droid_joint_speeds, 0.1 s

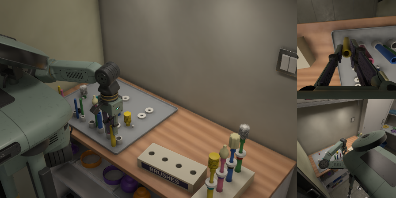R joints -71 102 57 139 56 101 108, 483 -14 87, 0 0 -100, 7 100 0, 18. Torso joints 591. Base. Camera -240 -874 993, 60 56 -57, 67 -74 -2

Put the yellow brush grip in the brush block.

[0.01, 0.04, -0.09, -0.06, -0.09, 0.05, 0.01, 1.00, 0.000, 0.000, 0.000, 0.00]
